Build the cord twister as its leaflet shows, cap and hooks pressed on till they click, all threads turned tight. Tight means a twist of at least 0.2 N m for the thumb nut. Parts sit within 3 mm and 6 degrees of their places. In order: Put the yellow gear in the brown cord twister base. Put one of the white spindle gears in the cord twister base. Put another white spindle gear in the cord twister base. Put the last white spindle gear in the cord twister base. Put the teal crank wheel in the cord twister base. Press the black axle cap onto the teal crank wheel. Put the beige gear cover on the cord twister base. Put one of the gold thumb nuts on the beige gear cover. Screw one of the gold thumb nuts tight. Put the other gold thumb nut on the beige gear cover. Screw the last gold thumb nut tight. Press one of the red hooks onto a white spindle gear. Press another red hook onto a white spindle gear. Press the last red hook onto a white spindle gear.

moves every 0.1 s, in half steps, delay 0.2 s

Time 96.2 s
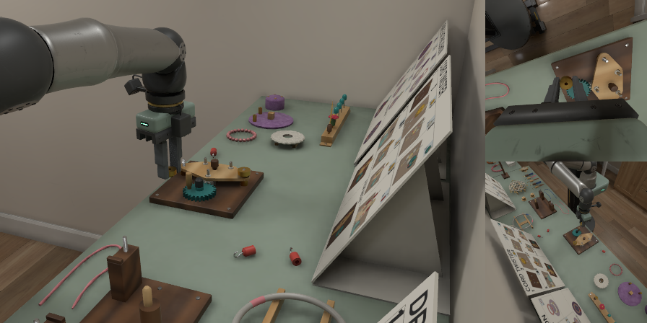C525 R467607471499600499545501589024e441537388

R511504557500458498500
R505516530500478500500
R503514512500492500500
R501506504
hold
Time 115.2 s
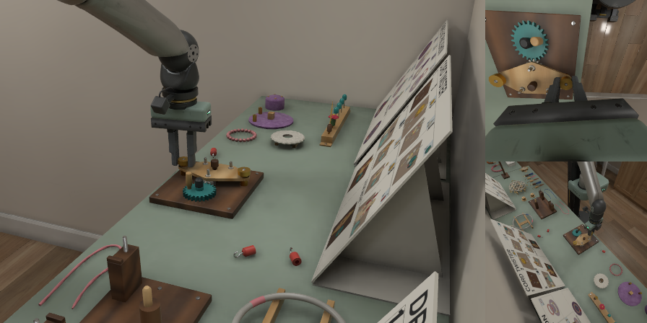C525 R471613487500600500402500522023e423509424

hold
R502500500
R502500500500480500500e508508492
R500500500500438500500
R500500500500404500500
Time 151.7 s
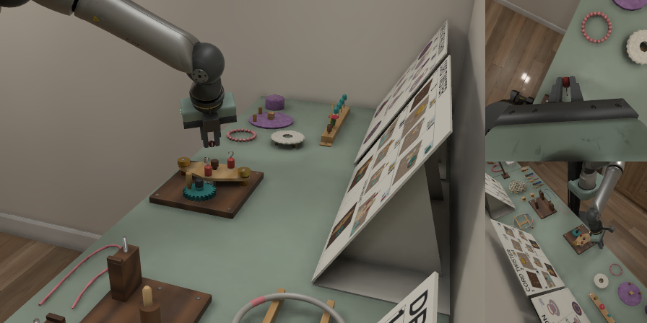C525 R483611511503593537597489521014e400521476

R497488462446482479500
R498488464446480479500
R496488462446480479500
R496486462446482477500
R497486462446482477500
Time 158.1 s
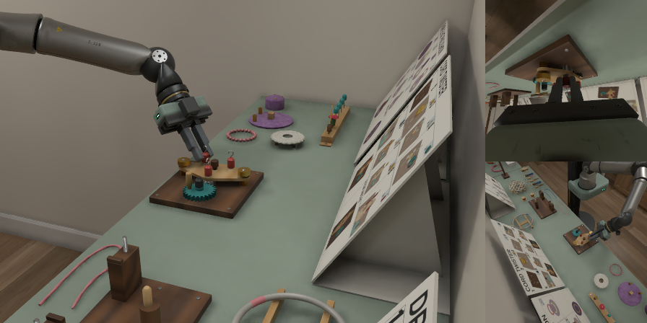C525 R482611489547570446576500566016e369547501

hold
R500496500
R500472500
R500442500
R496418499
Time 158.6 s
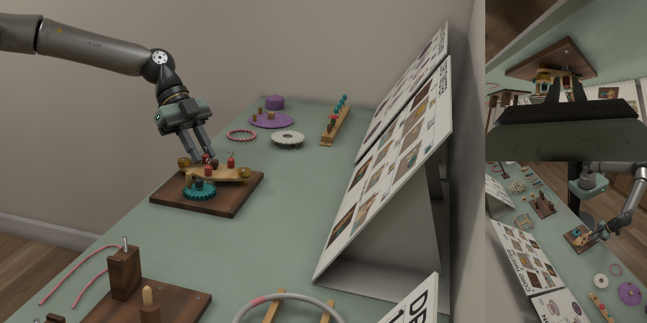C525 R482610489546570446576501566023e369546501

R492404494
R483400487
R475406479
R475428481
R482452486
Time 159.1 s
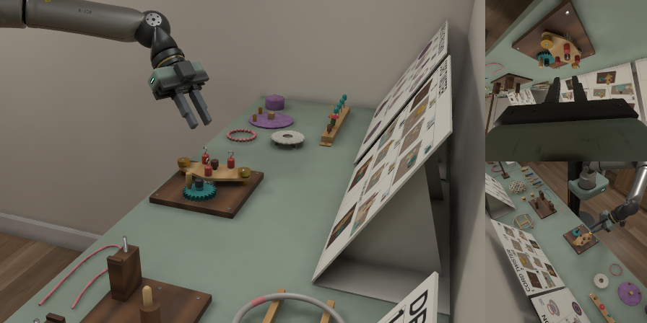C525 R479586487547570446575500566023e364532495

R490478494
hold
R500500500
hold
hold
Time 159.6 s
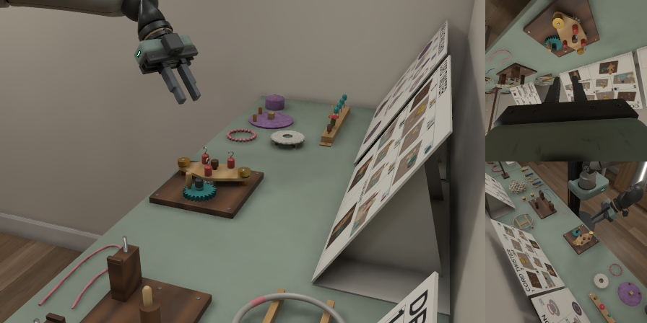C525 R476577485546570446575501566023e361528493

hold
hold
hold
hold
hold
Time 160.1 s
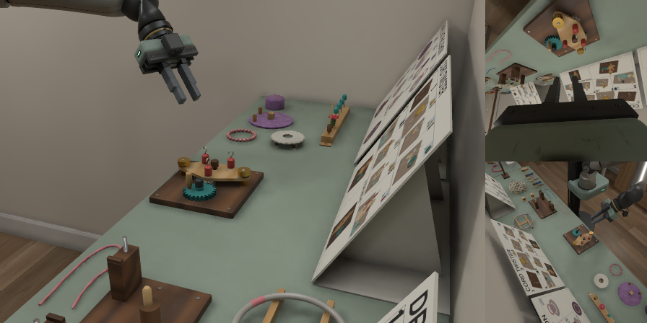C525 R476577485546570446576501566023e361528493

hold
hold
hold
hold
hold
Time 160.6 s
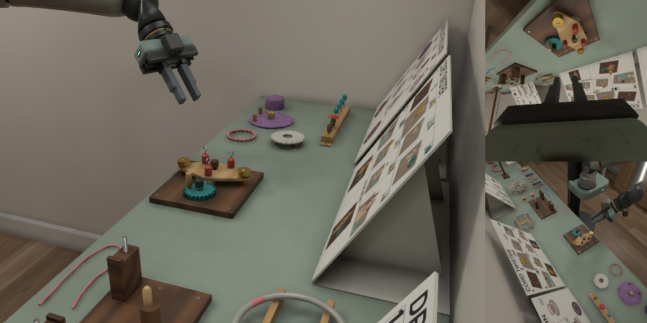C525 R476577485546570446576501566023e361528493

done
